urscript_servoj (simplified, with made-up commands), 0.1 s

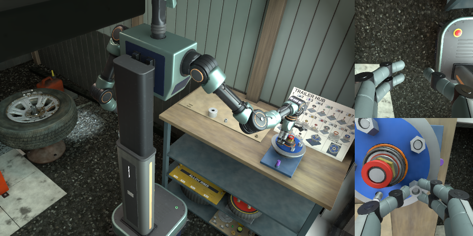R joints 11 50 74 48 -94 161, 422 -576 984, -8 -1 -100, -99 -10 8, 9, tips 0 -13 144, 12 14 146, -12 12 146. L joints -32 8 72 0 -41 89, 105 330 659, -2 12 -99, -8 -99 -12, 30, tips 0 24 145, 12 -23 147, -12 -23 147. Torso joints 886. Base. Camera -888 -794 2028, 64 45 -62, 61 -79 6
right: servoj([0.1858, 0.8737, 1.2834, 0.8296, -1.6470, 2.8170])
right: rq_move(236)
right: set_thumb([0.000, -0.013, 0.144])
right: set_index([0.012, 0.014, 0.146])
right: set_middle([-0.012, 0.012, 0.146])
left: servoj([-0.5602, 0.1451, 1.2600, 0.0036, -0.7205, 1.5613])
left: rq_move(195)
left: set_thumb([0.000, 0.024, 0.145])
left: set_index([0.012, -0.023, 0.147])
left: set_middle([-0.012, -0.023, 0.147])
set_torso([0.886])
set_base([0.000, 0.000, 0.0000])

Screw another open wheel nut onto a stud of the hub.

right: servoj([0.1850, 0.8729, 1.2876, 0.8270, -1.6488, 2.8107])
right: rq_move(255)
right: set_thumb([0.000, -0.009, 0.143])
right: set_index([0.012, 0.010, 0.145])
right: set_middle([-0.012, 0.008, 0.145])
left: servoj([-0.5603, 0.1447, 1.2603, 0.0028, -0.7206, 1.5618])
left: set_thumb([0.000, 0.024, 0.146])
